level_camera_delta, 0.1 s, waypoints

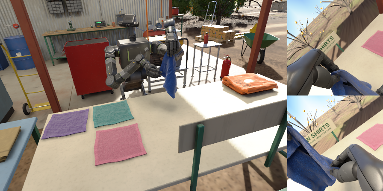R 91 455 1152, 87 34 -35, -37 0 -93, 0, tips 14 39 124, 22 50 126, 3 48 126, -13 47 122, -28 49 109. L 145 314 1105, -1 97 -24, 3 24 97, 0, tips 12 -35 124, 21 -50 125, 4 -52 126, -13 -47 122, -28 -49 109. Base. Camera 1516, -3 48 88, 100 6 0

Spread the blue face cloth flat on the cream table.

R472504474492490522500t507543474i496475486m502487492r500500500l500500500 L499512487497508500499t509455474i497525487m501515492r500499500l500500500 B500500500
